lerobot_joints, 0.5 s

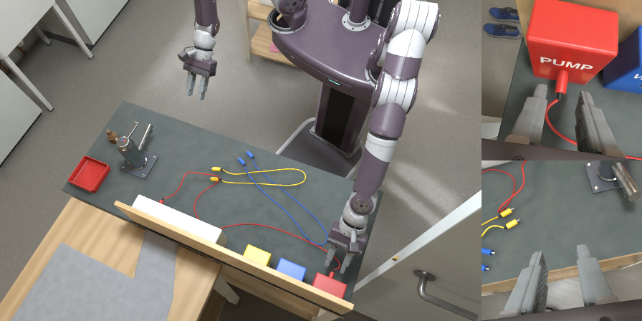R joints 28 31 3 140 131 36 8, 434 -276 186, 62 17 -77, 25 -97 -1, 34. L joints 24 23 86 31 82 5 92, 566 391 77, 61 18 -77, 28 -96 0, 34. Torso joints 802. Base. Camera 828 396 1163, -28 -36 -89, -66 75 -9
{"right_j1.pos": 28.1, "right_j2.pos": 31.3, "right_j3.pos": 2.7, "right_j4.pos": 139.7, "right_j5.pos": 131.3, "right_j6.pos": 35.8, "right_j7.pos": 7.8, "right_grip.pos": 36, "left_j1.pos": 23.7, "left_j2.pos": 23.5, "left_j3.pos": 85.9, "left_j4.pos": 30.6, "left_j5.pos": 82.4, "left_j6.pos": 4.7, "left_j7.pos": 92.2, "left_grip.pos": 36, "t1.pos": 801.8, "forward.pos": 0.0, "left.pos": 0.0, "turn_left.pos": 0.0}

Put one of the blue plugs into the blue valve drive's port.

{"right_j1.pos": 28.2, "right_j2.pos": 31.2, "right_j3.pos": 2.9, "right_j4.pos": 139.6, "right_j5.pos": 131.2, "right_j6.pos": 35.8, "right_j7.pos": 7.8, "right_grip.pos": 36, "left_j1.pos": 23.7, "left_j2.pos": 12.7, "left_j3.pos": 93.8, "left_j4.pos": 33.9, "left_j5.pos": 82.2, "left_j6.pos": 10.4, "left_j7.pos": 85.3, "left_grip.pos": 47, "t1.pos": 801.9, "forward.pos": 0.0, "left.pos": 0.0, "turn_left.pos": 0.0}
